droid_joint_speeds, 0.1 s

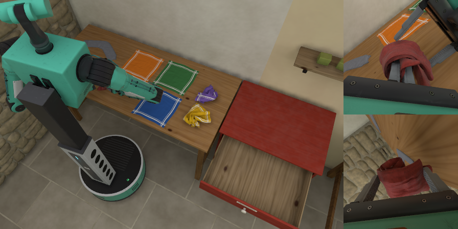R joints 28 26 -91 82 -127 -13 -85, 414 66 903, 35 88 -32, -49 -12 -87, 94. L joints -23 20 -27 99 157 1 172, 405 114 921, 81 -46 -36, -58 -58 -57, 5. Torso joints 939. Base. Camera -537 -849 2385, 48 20 -85, 34 -94 -4

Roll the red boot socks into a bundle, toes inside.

[0.06, -0.23, -0.06, -0.27, 0.00, -0.03, 0.07, 0.14, 0.00, 0.00, 0.00, 0.00, 0.00, 0.00, 0.00, 1.00, 0.000, 0.000, 0.000, 0.00]
